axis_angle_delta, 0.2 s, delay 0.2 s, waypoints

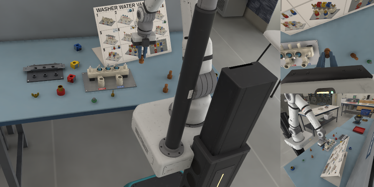R 479 33 106, 0 -1 -100, -13 -99 1, 14. Base. Camera -607 564 893, 68 -34 -65, -38 -92 9

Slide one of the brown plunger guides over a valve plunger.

position: 0.4 11.2 3.2; rotation: 0.99 -0.02 0.16 0.7; gripper: 0.0
base: -0.1 0.0 0.0
